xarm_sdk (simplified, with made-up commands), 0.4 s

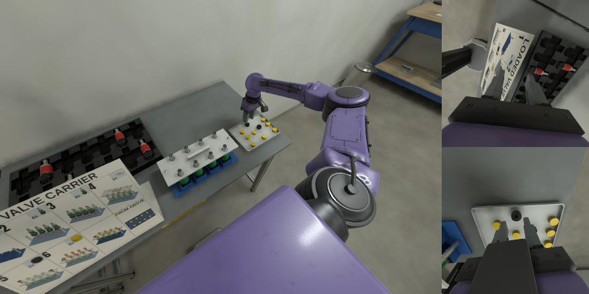R 525 -482 66, 0 1 -100, 14 -99 -1, 35. L 461 419 331, 0 0 -100, 98 20 0, 45. Base. Head -33 56. Camera 110 -39 666, 47 -30 -83, -54 -84 0
right.set_servo_cartesian([525.4, -481.7, 65.5, -179.7, 0.0, 8.2])
right.set_gripper_position(321)
left.set_servo_cartesian([460.6, 418.9, 330.9, -179.9, 0.0, 101.4])
left.set_gripper_position(410)
base.move(0.0, 0.0, 0.0)
head.move(-32.9, 56.0)

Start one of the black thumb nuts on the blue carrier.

right.set_servo_cartesian([526.4, -484.6, 59.4, -179.9, -0.2, 6.4])
left.set_servo_cartesian([460.4, 419.4, 330.7, -179.8, 0.0, 101.4])
